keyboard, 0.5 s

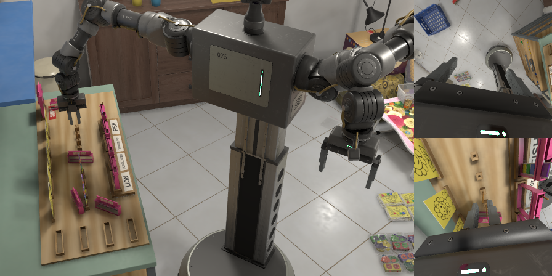R -525 1299 1725, 0 100 0, 96 0 27, 20. L 364 867 948, 0 100 0, -87 0 49, 110. Base. Camera 1439, 1 62 78, 100 -2 0

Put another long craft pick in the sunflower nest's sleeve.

R> a1 f12
